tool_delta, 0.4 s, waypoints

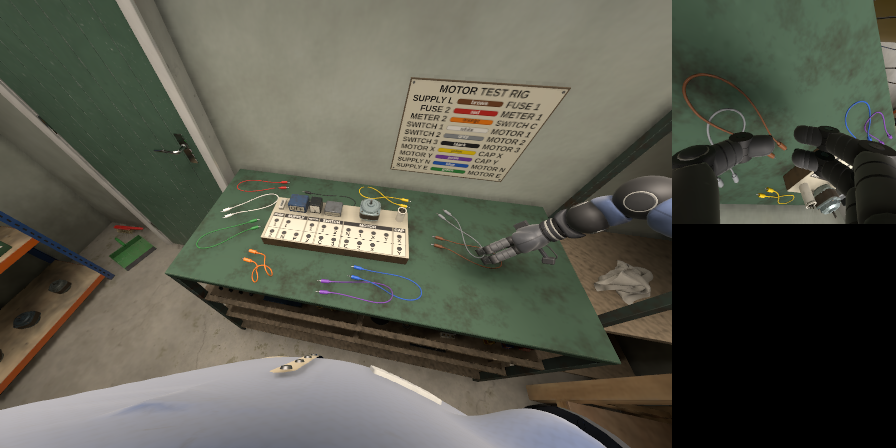R 491 653 384, -44 89 15, -80 -31 -51, 20, tips 0 -22 158, 15 20 160, -15 20 160. Base. Camera 755, -1 79 62, 100 1 0

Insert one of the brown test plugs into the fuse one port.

R411550581502518451501t500501499i500500500m500500500 B500500500
